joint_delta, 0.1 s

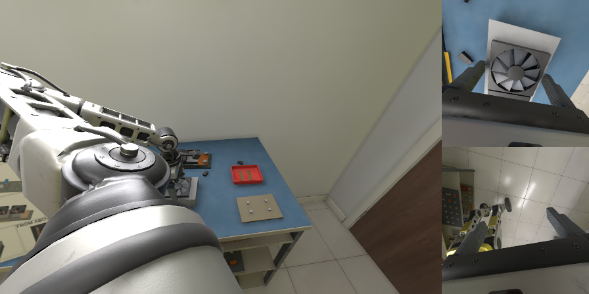R joints 50 87 -20 128 -72 115 -137, 280 -356 1143, 0 0 -100, 0 -100 0, 110. L joints 63 124 -101 127 -99 55 -26, 151 481 911, 0 0 -100, -51 -86 0, 106. Torso joints 471. Base. Head 57 36. Camera 88 74 1360, 44 68 -58, 84 -54 0

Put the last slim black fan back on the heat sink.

R500499500500500500500500 L501501499495512498488460 B500500500 E499500
